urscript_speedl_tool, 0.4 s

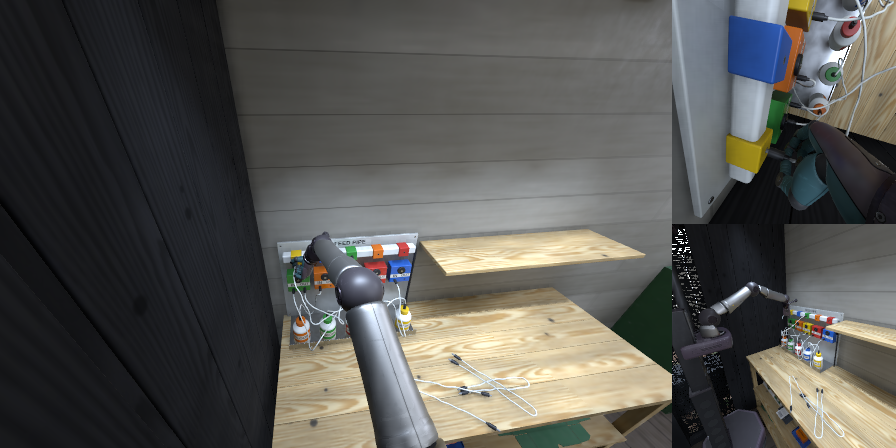R -190 611 763, -89 30 35, 33 94 3, 0, tips 18 42 103, 19 55 106, 7 45 63, -10 43 56, -22 42 51. Base. Camera 1011, 0 47 88, 100 0 0

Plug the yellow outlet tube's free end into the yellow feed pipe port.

speedl(in_tool([0.006, 0.001, 0.004, 0.00, 0.00, 0.00]), a=5)
rq_move(255)
set_thumb([0.002, 0.008, -0.006])
set_index([0.000, -0.006, -0.006])
set_middle([0.000, 0.000, 0.000])
set_ring([0.000, 0.000, 0.000])
set_little([0.000, 0.000, 0.000])
set_base([0.001, 0.000, -0.001])
